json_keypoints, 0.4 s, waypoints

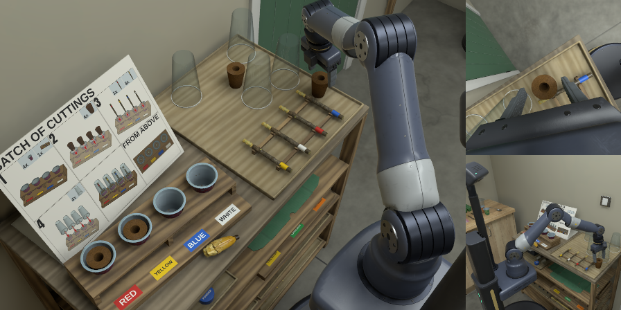R 546 -334 84, -5 -20 -98, -98 18 1, 73. Base. Camera -55 625 1139, 43 -44 -79, -71 -71 1
{"arm": {"points": [551.3, -309.7, 201.8, 591.5, -342.1, 84.0, 500.0, -325.5, 84.9]}, "base": [0.0, 0.0, 0.000]}

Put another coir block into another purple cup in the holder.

{"arm": {"points": [549.8, -309.8, 195.0, 591.1, -341.9, 77.4, 499.4, -326.3, 77.7]}, "base": [0.1, 0.3, 0.000]}
